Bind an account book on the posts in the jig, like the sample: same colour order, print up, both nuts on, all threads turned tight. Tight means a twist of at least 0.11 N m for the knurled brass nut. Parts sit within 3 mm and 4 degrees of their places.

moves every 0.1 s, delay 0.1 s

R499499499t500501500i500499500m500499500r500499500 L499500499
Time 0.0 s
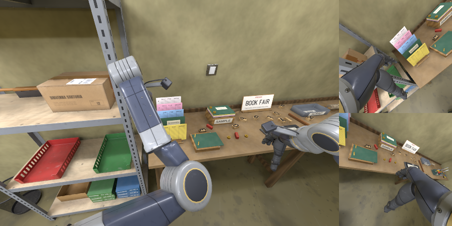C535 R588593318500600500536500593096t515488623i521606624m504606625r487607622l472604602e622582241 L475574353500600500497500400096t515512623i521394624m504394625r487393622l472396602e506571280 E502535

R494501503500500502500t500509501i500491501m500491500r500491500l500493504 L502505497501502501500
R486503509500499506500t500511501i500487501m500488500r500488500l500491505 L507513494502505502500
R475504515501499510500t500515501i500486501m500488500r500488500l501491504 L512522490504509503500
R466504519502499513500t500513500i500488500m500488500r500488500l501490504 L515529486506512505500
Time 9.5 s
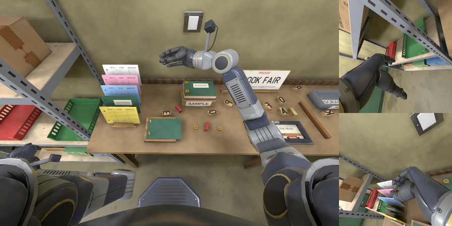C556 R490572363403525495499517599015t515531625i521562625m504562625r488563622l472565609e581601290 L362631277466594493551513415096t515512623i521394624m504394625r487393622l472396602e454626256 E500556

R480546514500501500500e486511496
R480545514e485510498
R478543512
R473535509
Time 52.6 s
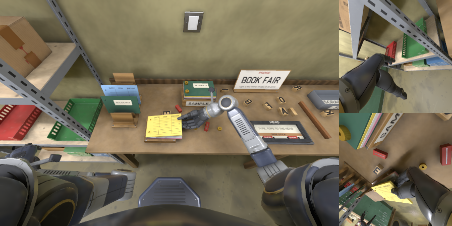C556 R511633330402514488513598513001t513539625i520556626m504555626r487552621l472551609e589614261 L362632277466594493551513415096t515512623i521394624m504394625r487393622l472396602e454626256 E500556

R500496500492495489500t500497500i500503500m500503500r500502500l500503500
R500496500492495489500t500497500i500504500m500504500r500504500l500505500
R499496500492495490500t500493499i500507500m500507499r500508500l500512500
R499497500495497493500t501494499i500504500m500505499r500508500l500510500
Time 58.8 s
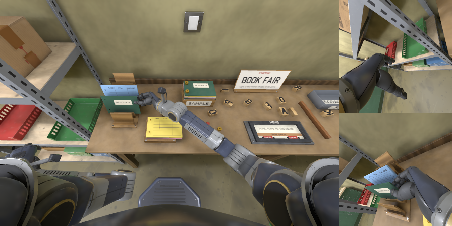C556 R455620348403526497502518598004t515537624i521556625m504555626r487555622l472556609e565618275 L362632277466594493551513415096t515512623i521394624m504394625r487393622l472396602e454626256 E500556

Rt500499500i500496501m500500499r500499500
Rt501507498i500498499m500498498r500498499l500497500
Rt502520492i499492496m500495497r501497499
Rt504532485i499487492m501491496r501496498
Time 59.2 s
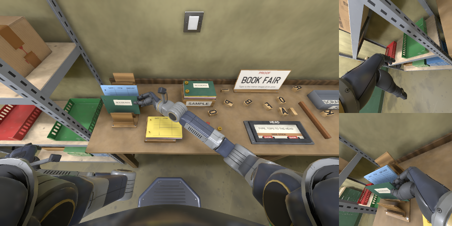C556 R455620348403526497502518598002t515537625i521553626m504553625r487553622l473553609e565618275 L362632277466594493551513415096t515512623i521394624m504394625r487393622l472396602e454626256 E500556

Rt504533484i499484492m501490496r501496498
R501497499t504531484m501490495r501495498
R503489500
R506480502r500496498e506494509
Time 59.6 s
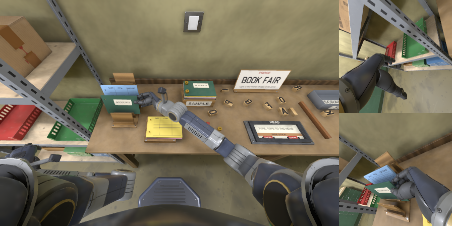C556 R455620348404526497501518598000t516539624i527552625m505552625r488552621l472550609e565618275 L362632277466594493551513415096t515512623i521394624m504394625r487393622l472396602e454626256 E500556

R513474504t503532483i492486493e511491510
R522472504
R535477503
R545484501t504531484i495483491
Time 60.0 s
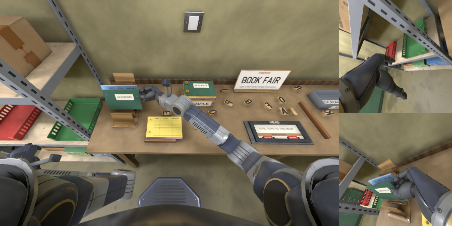C556 R461610349404526497502518598000t516540624i525553625m505552625r487551621l472550609e569615278 L362632277466594493551513415096t515512623i521394624m504394625r487393622l472396602e455626256 E500556

R550488500e532495486
R551489500e533493486
R551490499499499500500e530493484
R549492498496499500500e525493484
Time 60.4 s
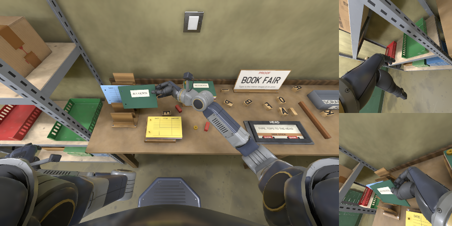C556 R482604350404526497502518598000t516541624i517554625m504551624r488548620l472550609e582613272 L362631277466594493551513415096t515512623i521394624m504394625r487393622l472396602e454626256 E500556

R542496495490500500500t503530485i503482492e520493487
R533501491485501499500e516493492
R520506489483501499500e512493497
R511509489483500499500t502529485m500493497
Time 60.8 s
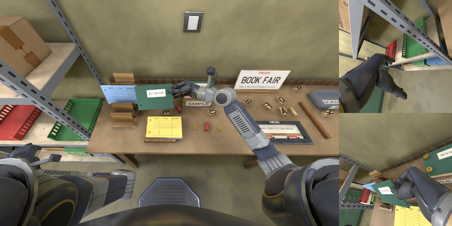C556 R500602348404526494503531595000t516541624i516555625m504551624r488548619l472550609e591611266 L362631277466594493551513415096t515512623i521394624m504394625r487393622l472396602e454626256 E500556

R506509489482500499500
R505509490482501499500
R505509489482501499500t501529485i503481491
R505509489483501499500
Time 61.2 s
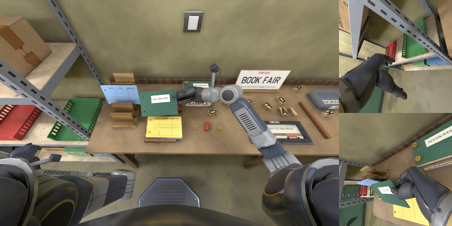C556 R504607344404525488505556583000t516541623i516555625m503551624r488548619l472550609e594608267 L362632277466594493551513415096t515512623i521394624m504394625r487393622l472396602e454626256 E500556

R505509489483500499500
R505510489483500499500t499529485i498482492m501492496e506492506
R506509489482501499500
R506509488482501498500
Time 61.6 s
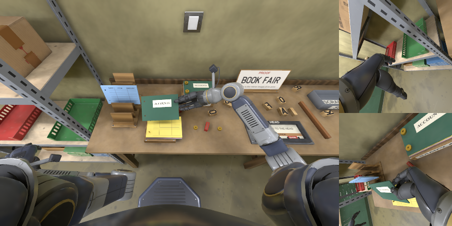C556 R506611339404523483506576565000t517540624i523554625m503552625r487550620l472550609e596606269 L362631277466594493551513415096t515512623i521394624m504394625r487393622l472396602e454626256 E500556

R505509488483500499500
R505509488483500499500i497484492r501497499
R505510489483501499500
R505510489483501499500
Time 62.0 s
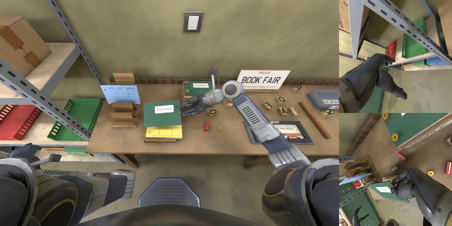C556 R509615334404520478509590542000t517540624i524553625m503552625r488550620l472550609e597604270 L362631277466594493551513415096t515512623i521394624m504394625r487393622l472396602e454626256 E500556

R504513490485500499500t499532484i493487494r501495498
R504515492488500499500e500498502
R502514495493500500500
R501511497t501531485i498484493
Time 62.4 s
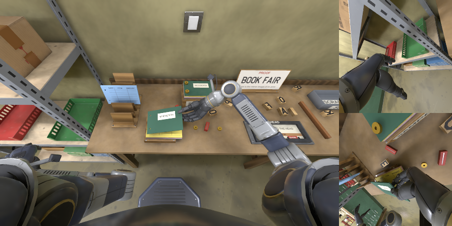C556 R510620330404516475511597523000t515539624i523553624m503552625r488550621l472550609e597603271 L362631277466594493551513415096t515512623i521394624m504394625r487393622l472396602e454626256 E500556

R500508498
R500505499i501482492
R500503500500500500500
hold
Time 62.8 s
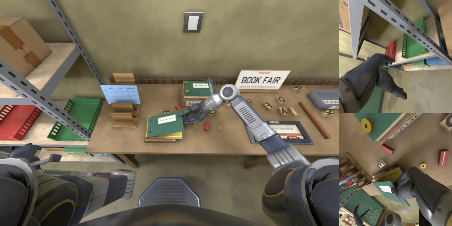C556 R511625330404515475511598519000t515540624i518555625m503551625r488548620l472550609e596605270 L362632277466594493551513415096t515512623i521394624m504394625r487393622l472396602e454626256 E500556

R500500499
Rt499531484i496485492r500496498
hold
hold
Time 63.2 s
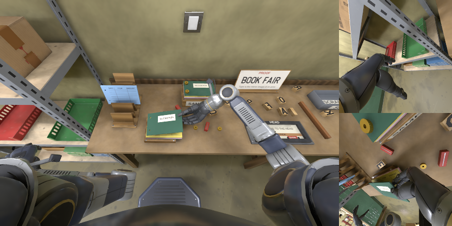C556 R511626330404515475511598518000t516539624i523553625m503552625r488550621l472550609e596605270 L362632277466594493551513415096t515512623i521394624m504394625r487393622l472396602e454626256 E500556

R500501499498500501500
R500503498496501502500
R500504498495501503500t500529485i499483492r501496498
R500504498495501504500
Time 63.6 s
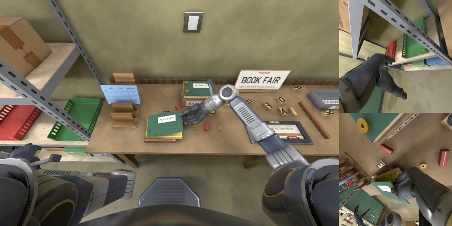C556 R511626329404513475510598515000t515540624i520554625m503552625r488549620l472550609e595605270 L362632277466594493551513415096t515512623i521394624m504394625r487393622l472396602e454626256 E500556

R500503498496500503500
R500503498497500502500
Rt500529486i503482492m502491495
R500500499499500501500
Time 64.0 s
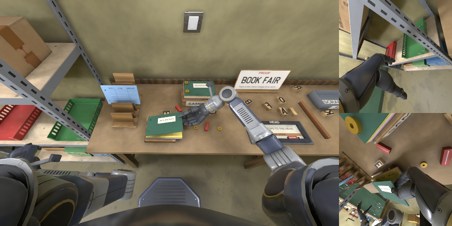C556 R511628329403508475505599509000t515541624i516554624m503551625r488547620l472550609e594607269 L362632277466594493551513415096t515512623i521394624m504394625r487393622l472396602e454626256 E500556

R501500499
Rt498531485i496486494m499492496
hold
hold
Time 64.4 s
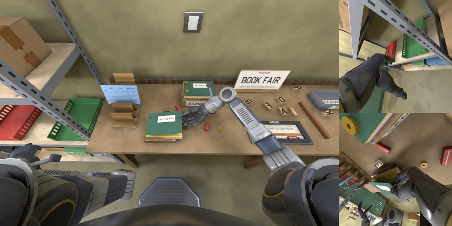C556 R511628329403506475505600508000t516538625i525552624m505551625r488549620l472550609e594607269 L362632277466594493551513415096t515512623i521394624m504394625r487393622l472396602e454626256 E500556

R499500498500500501500
R499501498499499503500
R500501499499498503500i497485493r501495497
hold
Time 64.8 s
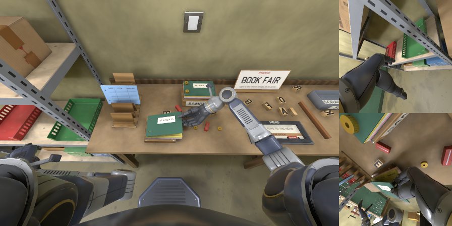C556 R511628329403504474503600508000t515539624i523553625m503552625r488549620l472550609e594607269 L362632277466594493551513415096t515512623i521394624m504394625r487393622l472396602e454626256 E500556

R500500499500499501500
hold
R500499499499500501500
R500499499
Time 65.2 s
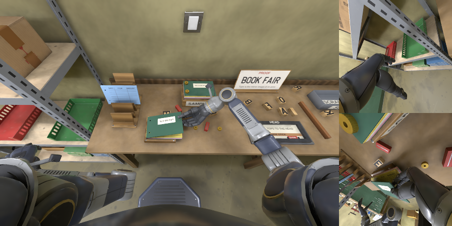C556 R511629329404503473501600507000t515539624i523553625m503551625r488548620l472550609e593608269 L362632277466594493551513415096t515512623i521394624m504394625r487393622l472396602e454626256 E500556

hold
hold
R500499499502501501500
R500498499502503502500
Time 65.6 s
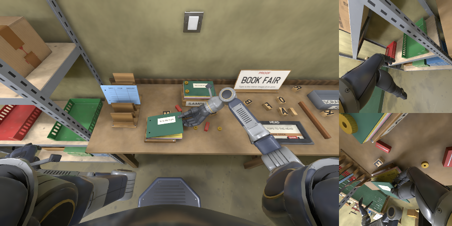C556 R511629329404502473500600507000t515539624i523553625m503551625r488548620l472550609e593608269 L362632277466594493551513415096t515512623i521394624m504394625r487393622l472396602e454626256 E500556

R500498499502503502500
Ri496484492m502491495
R500499500501501501500
hold
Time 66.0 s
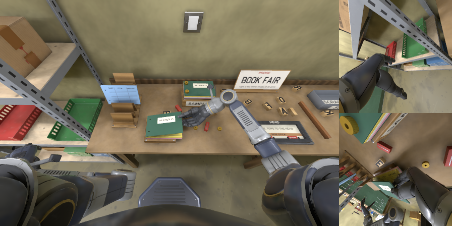C556 R511628329403501476498600509000t514539624i518554625m504551625r488547619l472550609e593609267 L362632277466594493551513415096t515512623i521394624m504394625r487393622l472396602e454626256 E500556

Rt501530485i503484493m501492496r500498499
hold
hold
R500499499502501501500
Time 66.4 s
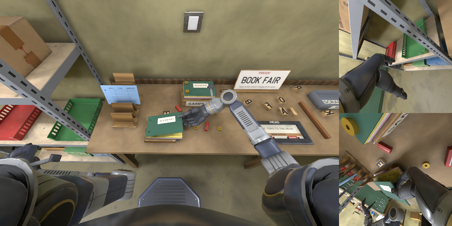C556 R511628329403500477498600510000t514539624i516554624m505551625r488547619l472550609e593609266 L362632277466594493551513415096t515512623i521394624m504394625r487393622l472396602e454626256 E500556

R500499499505502502500
R500499499506502502500e501503492
R500499499505501501500
R500499500504501501500
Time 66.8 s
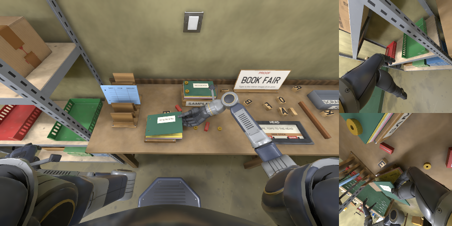C556 R511628329402500479496599516000t514539624i517554624m505551625r488547619l472550609e593611263 L362632277466594493551513415096t515512623i521394624m504394625r487393622l472396602e454626256 E500556

R500500500503501501500
R500500499502501501500
hold
R500499499501500500500
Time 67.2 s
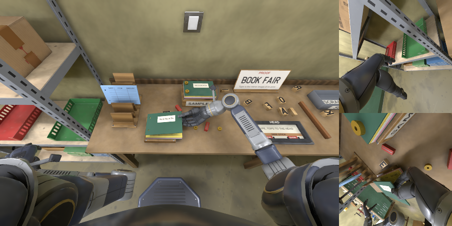C556 R511628330402499480495598520000t514539624i517554624m505551625r488547619l472550609e592612261 L362632277466594493551513415096t515512623i521394624m504394625r487393622l472396602e454626256 E500556

hold
hold
R500501499
R500503499i503483492r500499499
